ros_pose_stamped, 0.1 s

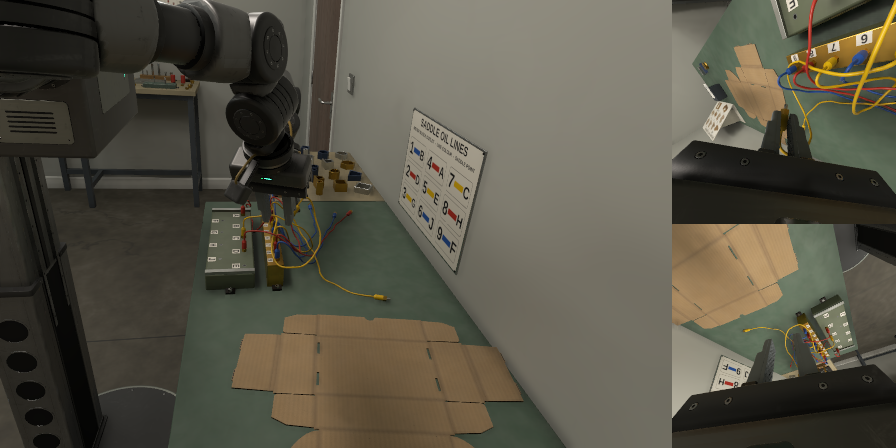R 439 -323 1185, 14 39 -91, -94 34 0, 27. L 497 -47 1074, 8 -69 -72, 53 64 -56, 11. Base. Camera 386 -969 1496, 21 87 -44, 98 -19 9
right_pose: {position: {x: 0.4388, y: -0.3226, z: 1.1851}, orientation: {x: -0.563, y: 0.799, z: 0.119, w: 0.173}}
right_gripper: {position: 0.0268}
left_pose: {position: {x: 0.4971, y: -0.0468, z: 1.0736}, orientation: {x: 0.242, y: 0.894, z: -0.350, w: 0.140}}
left_gripper: {position: 0.0105}
base: {forward: 0.0000, left: 0.0000, turn_left: 0.000}

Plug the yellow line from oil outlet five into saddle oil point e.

right_pose: {position: {x: 0.4388, y: -0.3221, z: 1.1851}, orientation: {x: -0.563, y: 0.799, z: 0.119, w: 0.173}}
left_pose: {position: {x: 0.4591, y: -0.0325, z: 1.0720}, orientation: {x: 0.399, y: 0.835, z: -0.329, w: 0.188}}
left_gripper: {position: 0.0001}
base: {forward: 0.0000, left: 0.0000, turn_left: 0.001}
